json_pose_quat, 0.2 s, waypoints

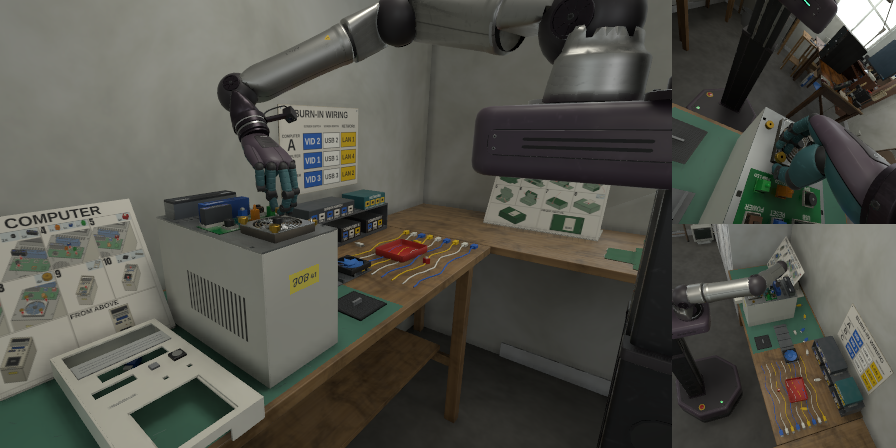R 492 169 274, 0 0 -100, -98 17 0, 22, tips 15 28 124, 24 65 126, 6 65 126, -10 40 66, -22 39 60. Base. Camera -26 614 422, 63 -73 -26, -76 -65 0
{"arm": {"position": [0.492, 0.169, 0.274], "rotation": [0.001, 0.643, -0.766, 0.002], "gripper": 0.022, "thumb": [0.015, 0.028, 0.124], "index": [0.024, 0.065, 0.126], "middle": [0.006, 0.065, 0.126], "ring": [-0.010, 0.040, 0.066], "little": [-0.022, 0.039, 0.060]}, "base": [0.000, 0.000, 0.000]}

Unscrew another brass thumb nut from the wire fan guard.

{"arm": {"rotation": [0.000, 0.633, -0.774, 0.000], "index": [0.023, 0.066, 0.126], "ring": [-0.010, 0.039, 0.066], "little": [-0.021, 0.039, 0.060]}}
